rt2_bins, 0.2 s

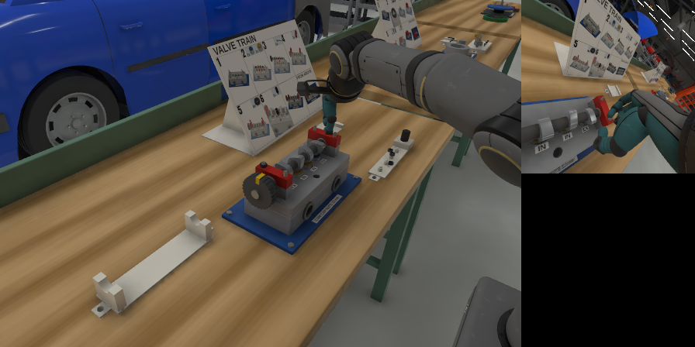R 536 -142 1020, 0 0 -100, 53 -85 0, 12, tips 14 22 91, 14 57 92, 5 36 62. Base. Camera 228 527 1388, 48 -68 -56, -80 -59 3

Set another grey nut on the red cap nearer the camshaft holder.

0 117 100 124 128 128 145 218 128 128 128 128 128 128 128 128 128 128 128 128
